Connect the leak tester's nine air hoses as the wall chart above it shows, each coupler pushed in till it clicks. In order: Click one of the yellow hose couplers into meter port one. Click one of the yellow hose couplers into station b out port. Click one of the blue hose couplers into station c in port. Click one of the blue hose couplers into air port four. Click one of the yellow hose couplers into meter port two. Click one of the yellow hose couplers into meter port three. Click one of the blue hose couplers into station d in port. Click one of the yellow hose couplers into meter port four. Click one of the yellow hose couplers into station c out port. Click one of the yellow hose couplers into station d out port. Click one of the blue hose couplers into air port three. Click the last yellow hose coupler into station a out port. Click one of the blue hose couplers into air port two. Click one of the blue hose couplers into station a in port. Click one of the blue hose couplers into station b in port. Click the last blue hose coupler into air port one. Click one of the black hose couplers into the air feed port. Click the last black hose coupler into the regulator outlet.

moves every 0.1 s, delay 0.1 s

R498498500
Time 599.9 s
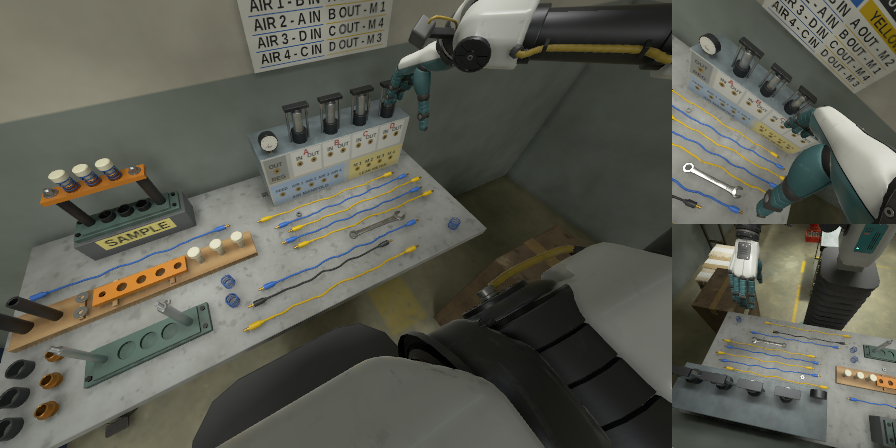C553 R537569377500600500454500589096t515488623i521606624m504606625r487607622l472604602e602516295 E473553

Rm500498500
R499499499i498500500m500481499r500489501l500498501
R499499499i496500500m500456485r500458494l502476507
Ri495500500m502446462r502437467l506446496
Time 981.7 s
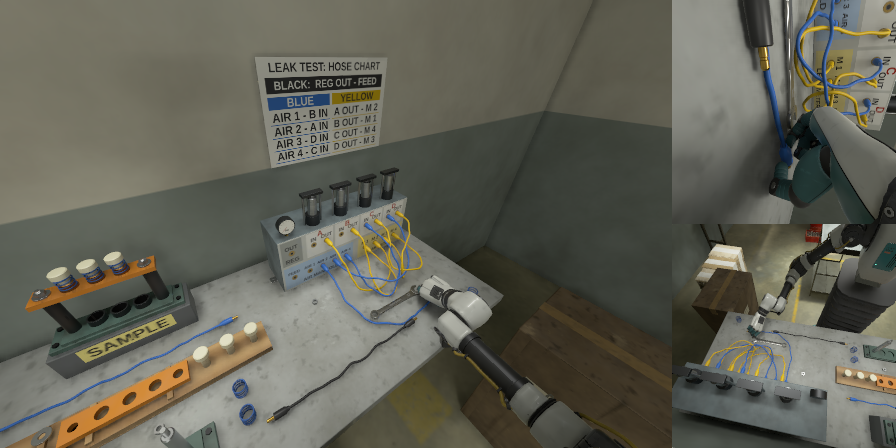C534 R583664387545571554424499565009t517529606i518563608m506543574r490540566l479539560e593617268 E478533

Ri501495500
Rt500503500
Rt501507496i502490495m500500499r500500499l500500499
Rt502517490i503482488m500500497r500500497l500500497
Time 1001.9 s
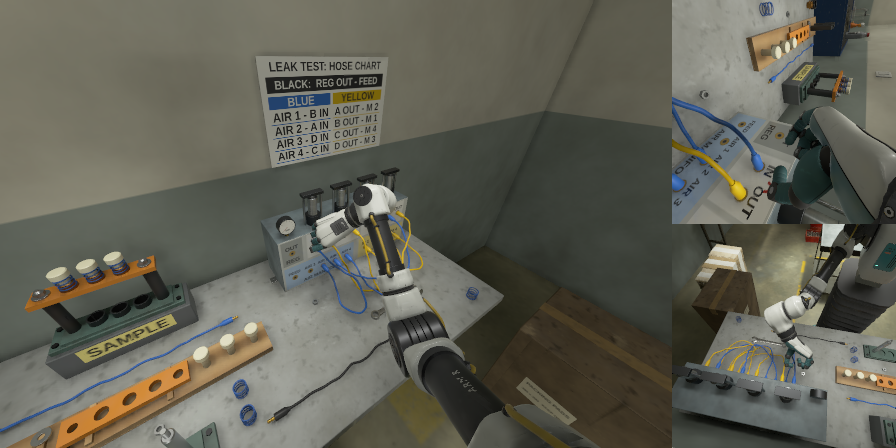C534 R491612392461570560424513436018t517524606i517570608m506544574r490540566l479539559e538609313 E478533

R517493472
R510498481
R504499491
hold
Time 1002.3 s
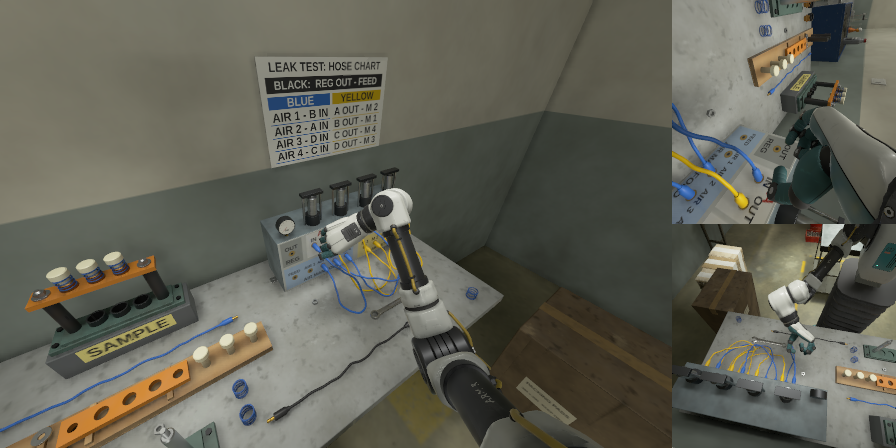C534 R497609382461570560425513436018t517524606i517570608m506544574r490540566l479539559e549613308 E478533

hold
hold
hold
B499500506
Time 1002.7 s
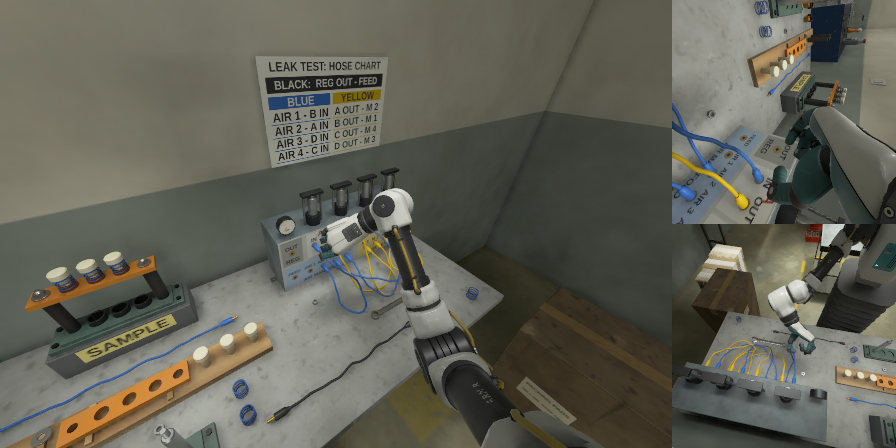C534 R497610382461570560425513436018t517524606i517570608m506544574r490540566l479539559e550613308 E478533

B498499517
B496499529
B494499540
B493499550
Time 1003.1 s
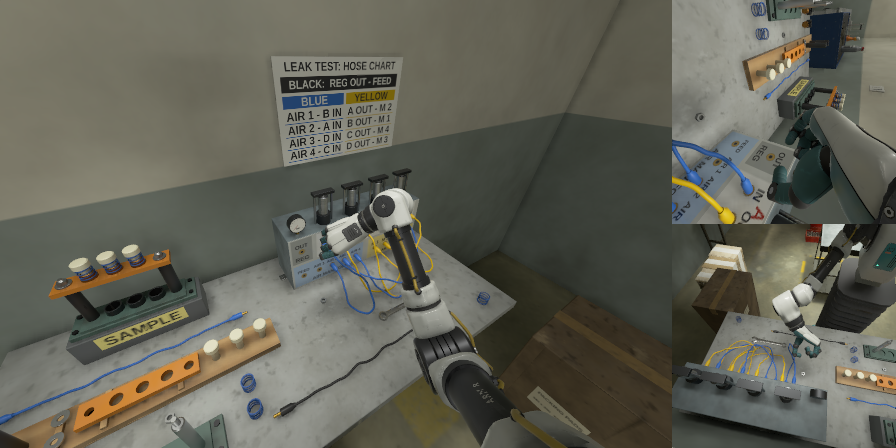C534 R497610382461570560425513436018t517524606i517570608m506544574r490540566l479539559e551613307 E478533

B492499558
B490499567
B489499571
B489498575
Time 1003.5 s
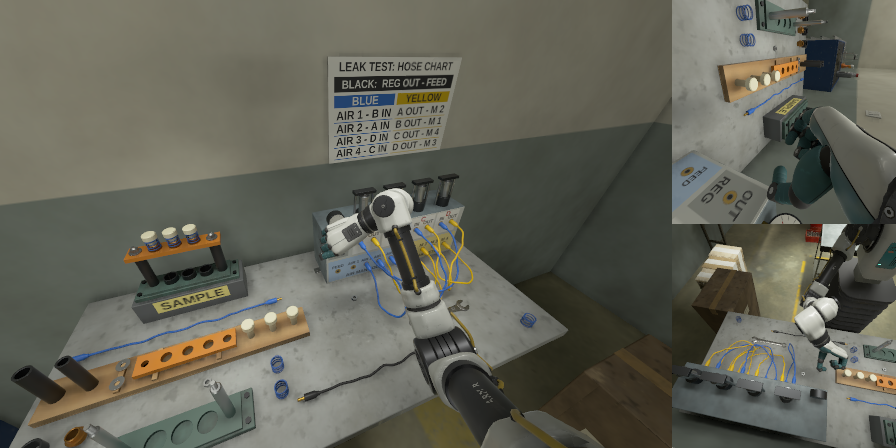C534 R497610382461570560425513436018t517524606i517570608m506544574r490540566l479539559e552613307 E478533

B489498578
B489498578
B490498574
B490498570
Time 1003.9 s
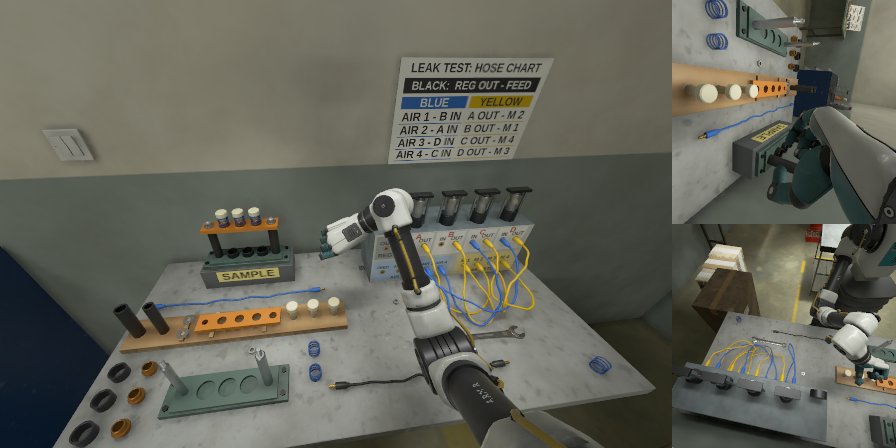C534 R497610382461570560425513436018t517524606i517570608m506544574r490540566l479539559e552613307 E478533

B490499565
B492499557
B493499548
B495499537
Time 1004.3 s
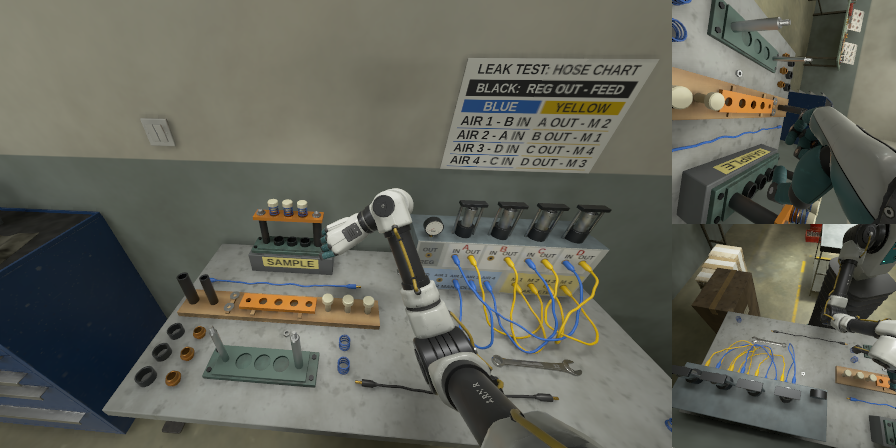C534 R497609382461570560425513436018t517524606i517570608m506544574r490540566l479539559e552613308 E478533

B496499525
B498500514
hold
hold
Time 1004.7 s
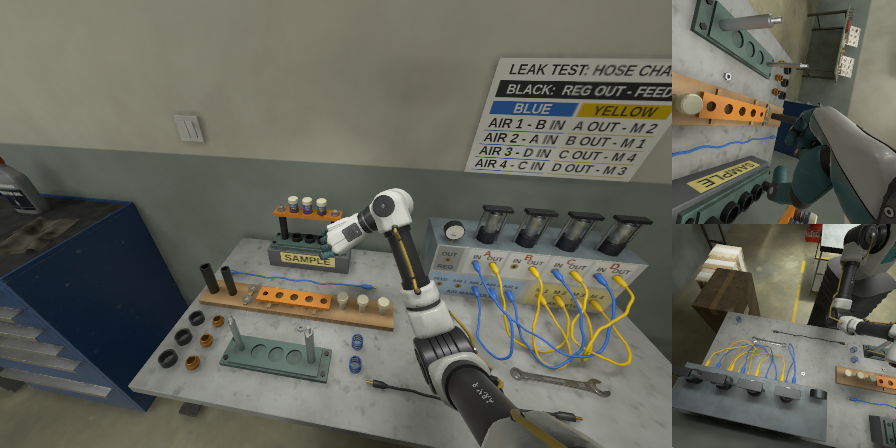C534 R497610382461570560425513436018t517524606i517570608m506544574r490540566l479539559e550613308 E478533

hold
R502499499500504500500 B500500500
R506500500499509500500
R511501501499517500500
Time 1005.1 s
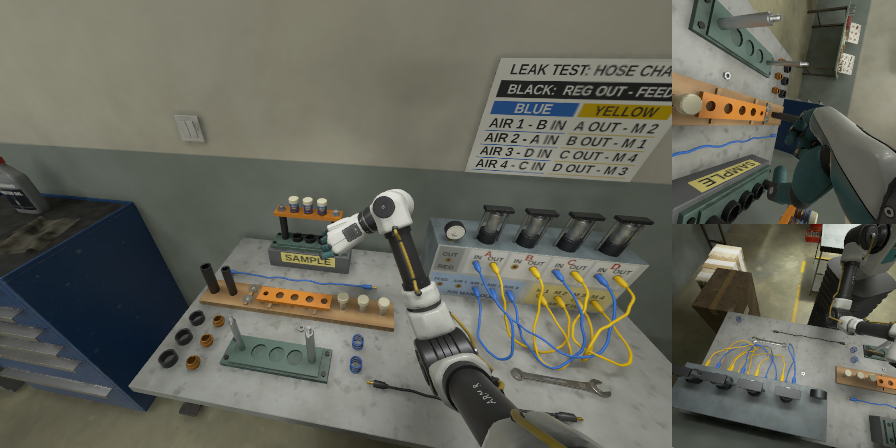C534 R498610382463570561422513438018t517524606i517570608m506544574r490540566l479539559e551614308 E478533

R514501502498523501500
R516503503498527501500
R517503504498529500500
R518503505498531500500
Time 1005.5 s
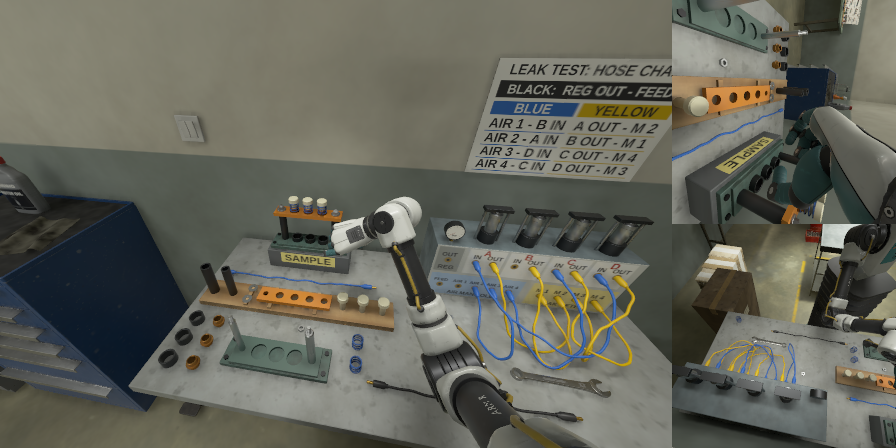C534 R504611384483572567407511466018t517524606i517570608m506544574r490540566l479539559e553617303 E478533

R518503505498531501500
R518504505498530502500
R518503504498531502500
R518503504499531501500
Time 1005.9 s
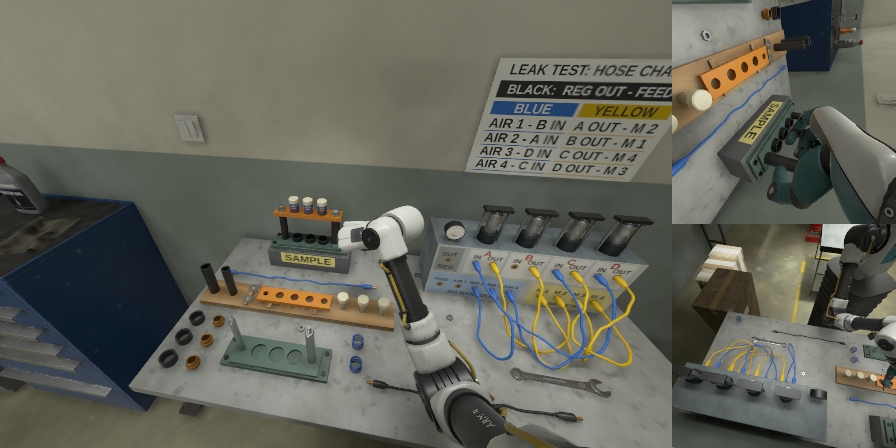C534 R513614387511575566401508507018t517524606i517570608m506544574r490540566l479539559e550622298 E478533

R518503504499530501500
R518504505499530501500
R517505505499530501500
R513507505499530502500
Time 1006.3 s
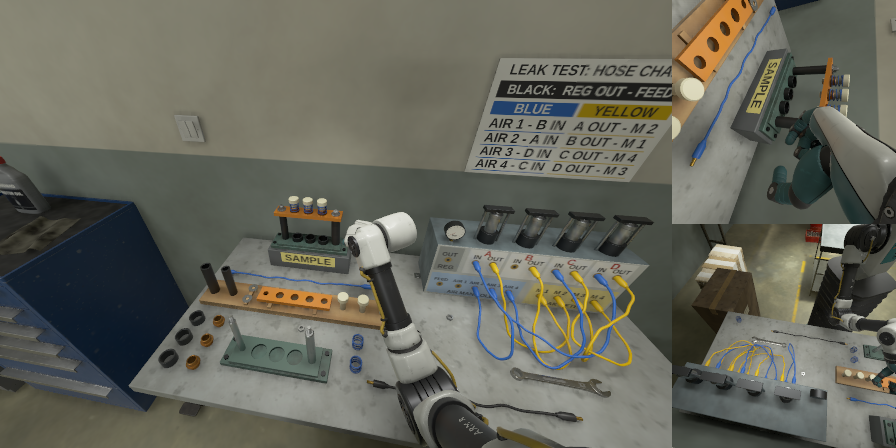C534 R522616389534577554412506547018t517524606i517570608m506544574r490540566l479539559e542625295 E478533

R509511504499530502500
R504514504500530502500
R501517505500530502500
R500518505501530502500
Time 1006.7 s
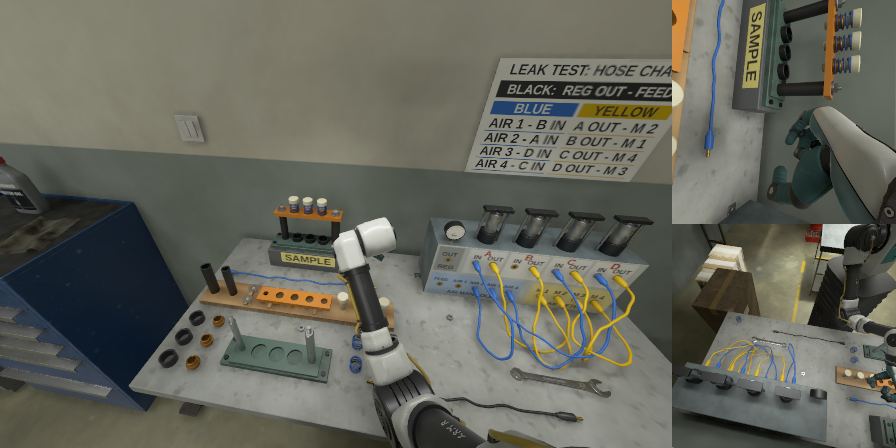C534 R526621390550579535439504579018t517524606i517570608m506544574r490540566l479539559e531626293 E478533

R501518505501530501500
R501518505501530501500
R500519505501530502500
R500519505502530502500
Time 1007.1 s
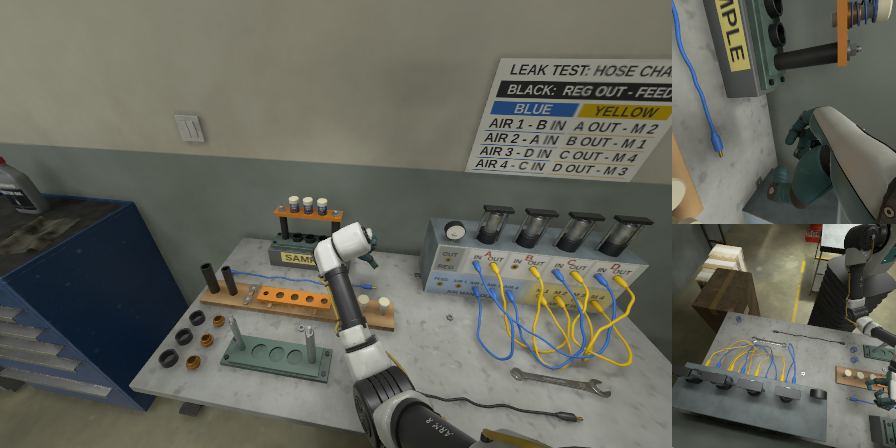C534 R527629392558580513476502597018t517524606i517570608m506544574r490540566l479539559e522624294 E478533

R501521505502528502500
R501528504501521501500
R501533503501514501500
R501531501
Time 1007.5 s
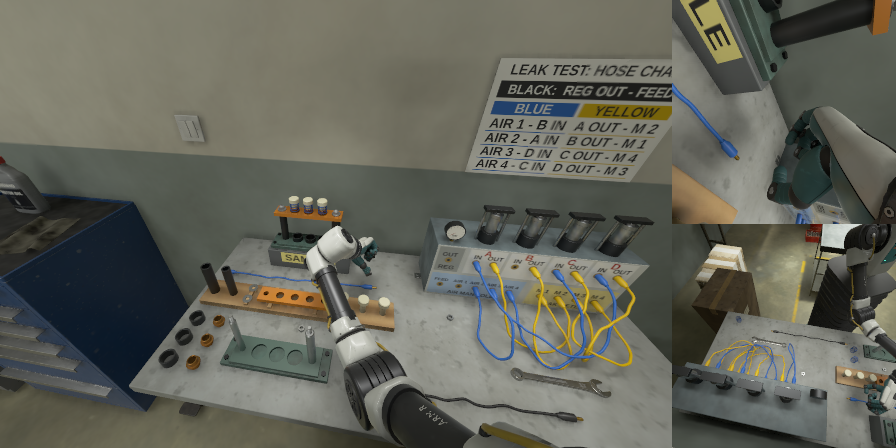C534 R528640393558581493511500599018t517524606i517570608m506544574r490540566l479539559e518619298 E478533

R500521500
R500511498500500500500
hold
R499499499
